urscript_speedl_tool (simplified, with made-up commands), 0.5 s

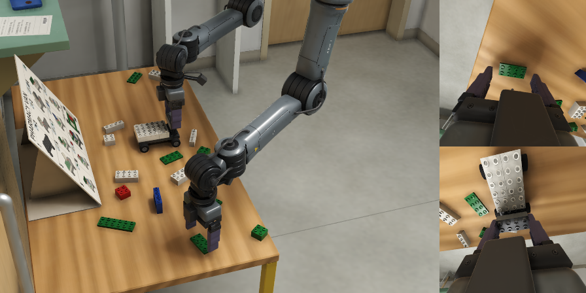R -108 1104 1541, 0 100 0, -32 0 95, 62. L -11 1146 1097, 0 100 0, -60 0 80, 84. Base. Camera 1183, 2 62 79, 100 -3 0

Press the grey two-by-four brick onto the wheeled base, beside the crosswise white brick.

right: speedl(in_tool([0.003, 0.002, 0.025, 0.00, 0.00, 0.00]), a=5)
right: rq_move(121)
left: speedl(in_tool([0.000, 0.000, 0.000, 0.00, 0.00, 0.00]), a=5)
left: rq_move(25)
set_base([0.000, 0.000, 0.000])
